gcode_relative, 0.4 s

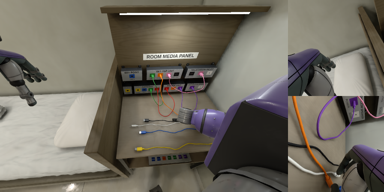R 233 -492 823, -54 -40 -74, 55 -83 5, 12, tips 18 28 106, 17 66 108, 6 43 74, -10 40 66. L 468 153 1187, 0 0 -100, -100 0 0, 96, tips 15 12 123, 21 -106 124, 4 -106 125, -13 -107 122. Base. Head -27 46. Camera 131 -36 1376, 62 -31 -72, -45 -89 0

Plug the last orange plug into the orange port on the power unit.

T1 G91 G1 X4.8 Y8.2 Z-6.6 A-0.4 B0.6 C0.3 S12.7
